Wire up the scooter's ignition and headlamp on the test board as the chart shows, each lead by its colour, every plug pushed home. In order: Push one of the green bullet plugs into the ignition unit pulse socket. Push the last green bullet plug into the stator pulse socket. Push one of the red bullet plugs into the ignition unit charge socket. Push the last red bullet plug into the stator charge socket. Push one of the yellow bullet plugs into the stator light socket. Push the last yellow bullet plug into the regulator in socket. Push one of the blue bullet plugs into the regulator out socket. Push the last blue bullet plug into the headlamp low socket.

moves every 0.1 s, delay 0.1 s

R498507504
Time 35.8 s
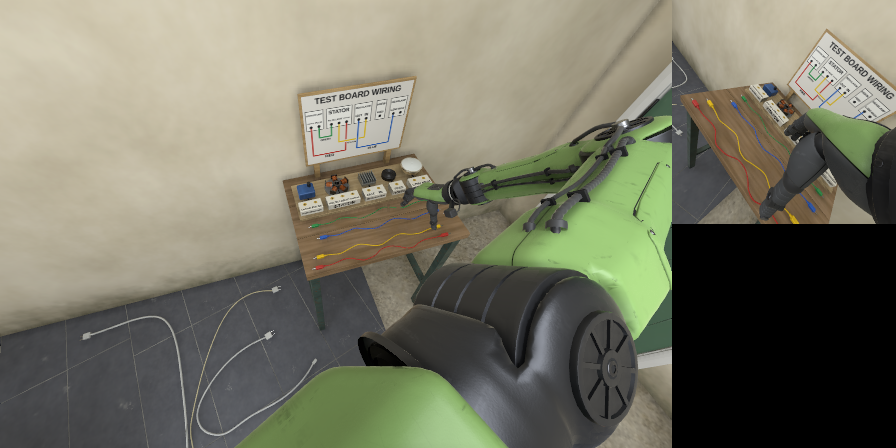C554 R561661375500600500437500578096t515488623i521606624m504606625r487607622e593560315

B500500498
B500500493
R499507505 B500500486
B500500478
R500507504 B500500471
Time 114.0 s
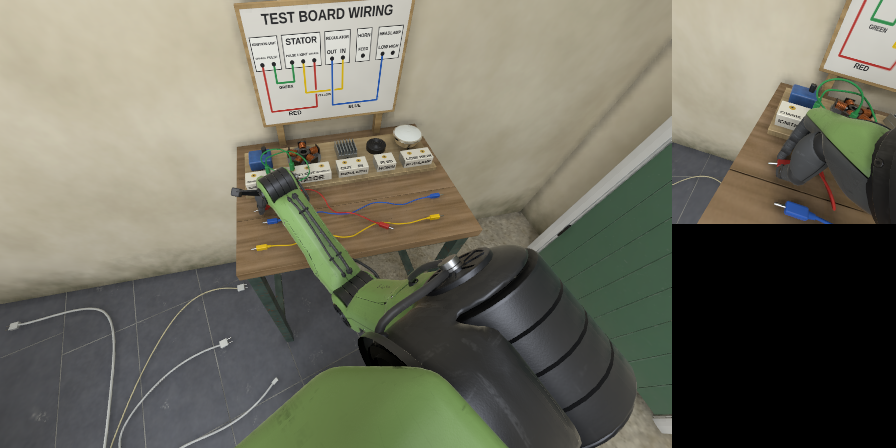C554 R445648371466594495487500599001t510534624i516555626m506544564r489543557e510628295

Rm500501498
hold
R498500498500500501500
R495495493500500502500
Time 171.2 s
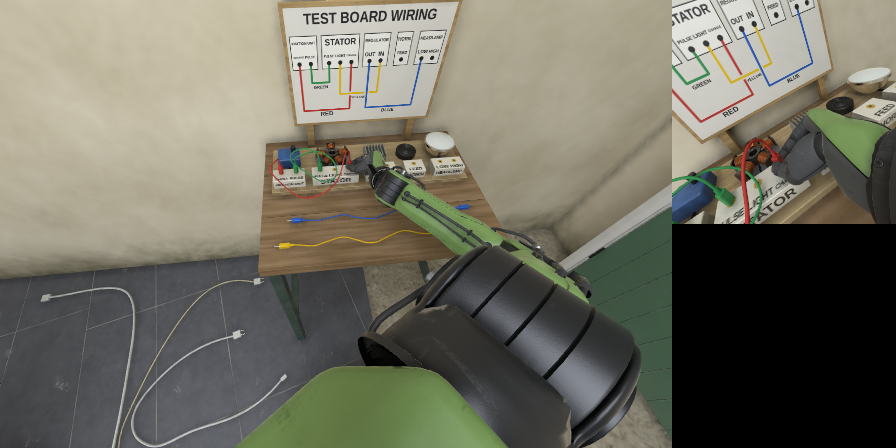C554 R510636401431555547556499583003t519534624i516560627m506545562r490543555e576609301

R503495494500501499500t498487500i499513498m500500502r500498505
R506488489500501497500t497490500i499511499m500499507r500498507
R506481480500502495500i500507500m500499504r500498508
R503475470499502492500m500499508
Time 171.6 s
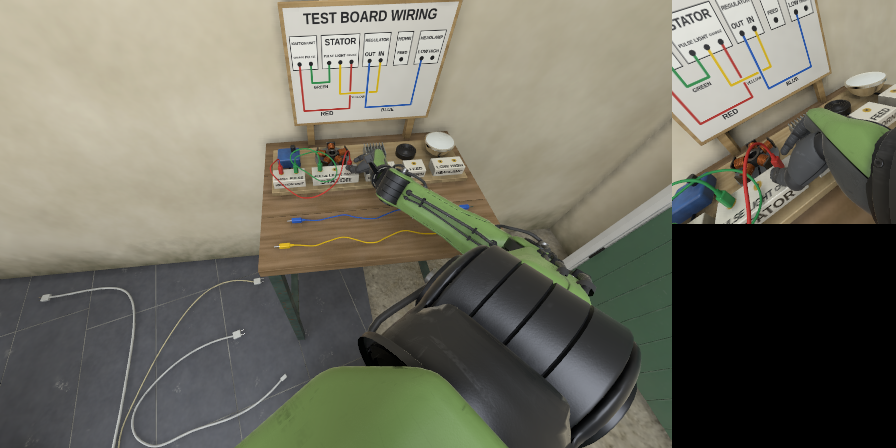C554 R512632399433557548557498582019t517524624i515571625m506544567r490541561e582603302

R494474458500500488500t499500501i500499500m500498504r500500503
R484477449500497485500m500499504r500500502
R474485445500493484500m500500502
R467492445500489485500
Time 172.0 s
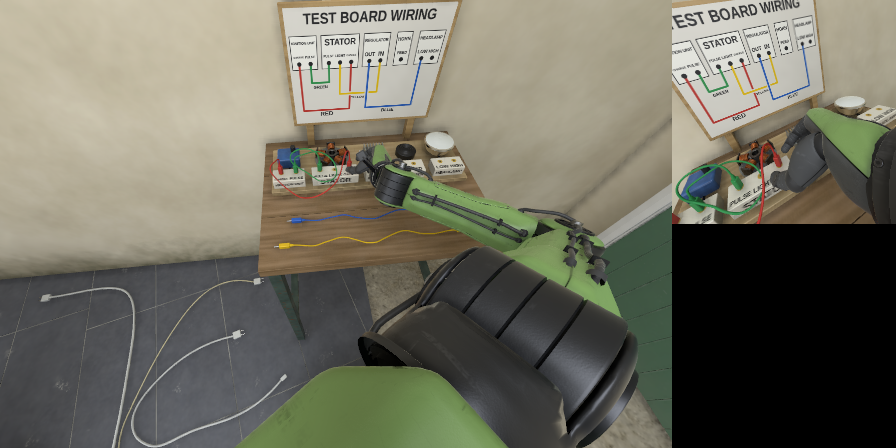C554 R509620383443568547555488583019t515523625i515571625m506543572r490540565e586597303

R462500447499486487500m500501502
R460505449497485488500
R459510453494486488500
R458512457491486487500
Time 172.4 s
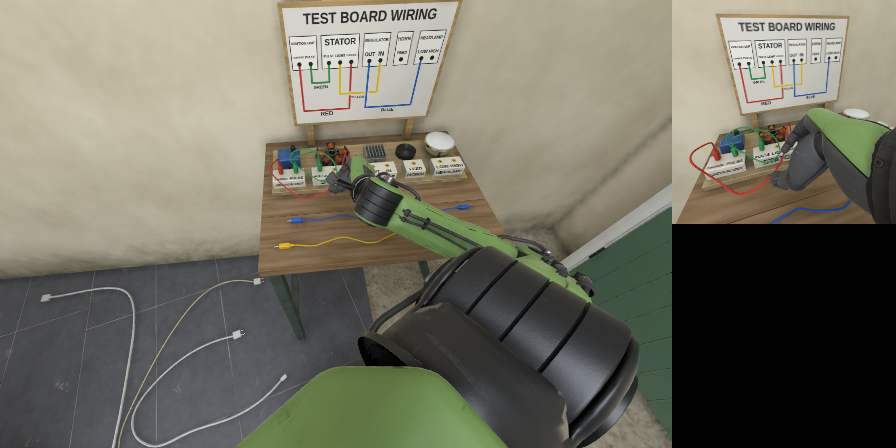C554 R495618362450579534535483592019t515523625i515571625m506543574r490540566e571617293

R458516461488485488500
R460519463487484489500
R465523467491483493500
R471527473496484497500
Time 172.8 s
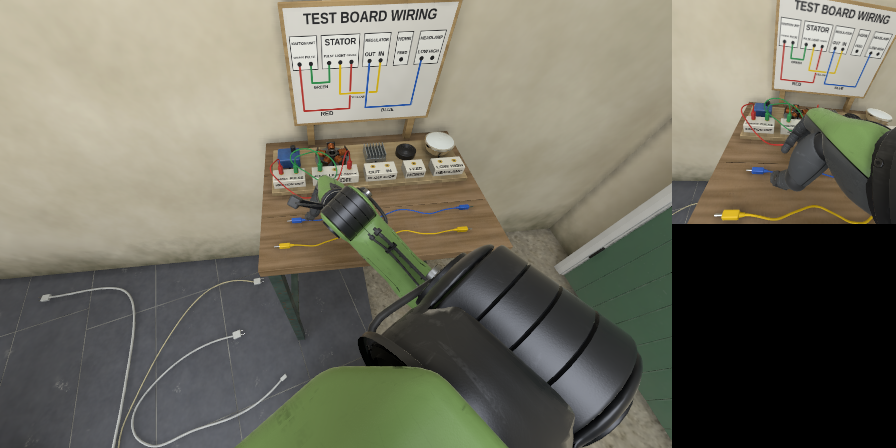C554 R481624346459590511514494599019t515523625i515571625m506544574r490540566e544633282

R478529480497487498500
R484528487496491497500
R490523493497495497500
R495518497498497498500
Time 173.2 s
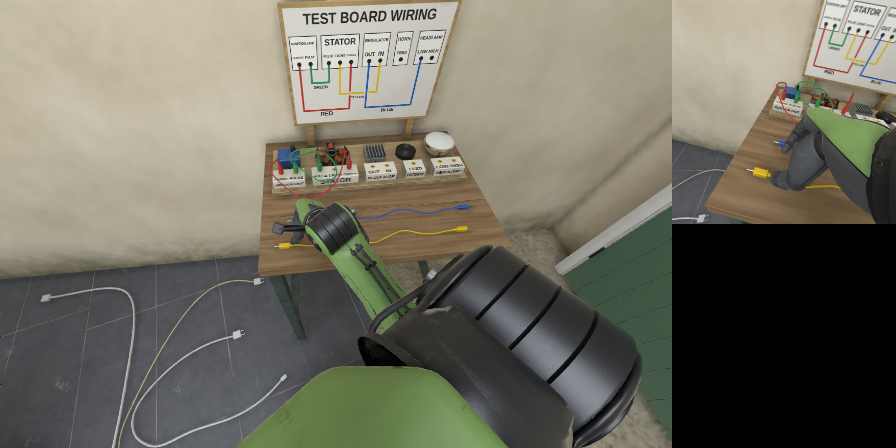C554 R473635339462592500497498600019t515523625i515571625m506544574r490540566e538635272

R498511498499499499500
R499505499
hold
hold
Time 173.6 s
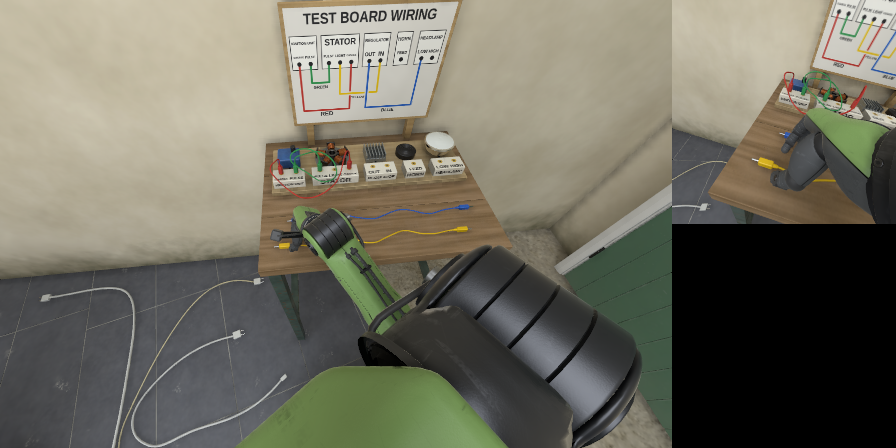C554 R472639338463593498495500600019t515523625i515571625m506544574r490540566e538636271

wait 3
R498500501
R498499501
hold
R499501500
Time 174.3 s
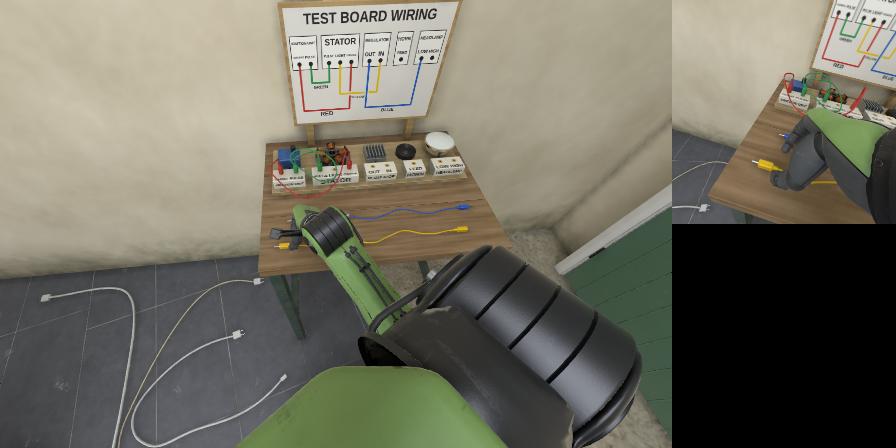C554 R472638339463593499496500600019t515523625i515571625m506544574r490540566e538636272

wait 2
R494511501500500501500t500506500i500495500
R490520502500499503500
R489524502t500506500i500495500
R490520502500499502500t500505500i500495500
